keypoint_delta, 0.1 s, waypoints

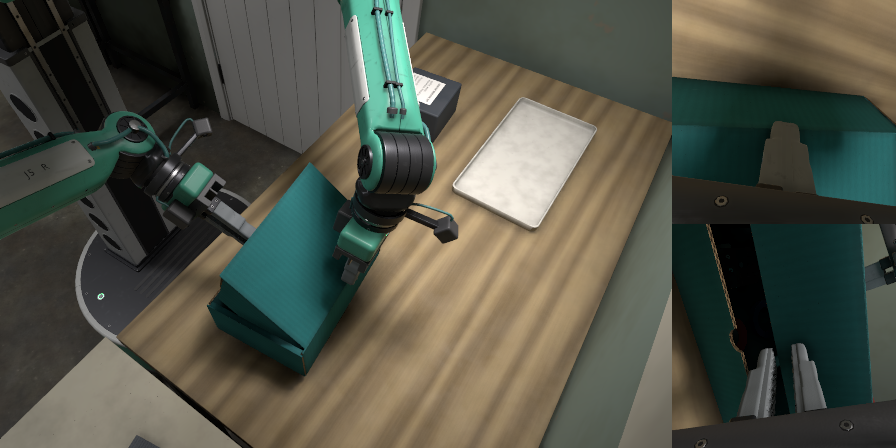R -137 597 420, 74 60 -29, 52 -80 -30, 14. L 17 624 368, -24 96 -15, -44 -25 -86, 0. Base. Camera 1502, -1 81 59, 100 1 0

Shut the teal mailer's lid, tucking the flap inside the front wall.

R510493493485515511490519509 L498510501498499497502501504 B500500501
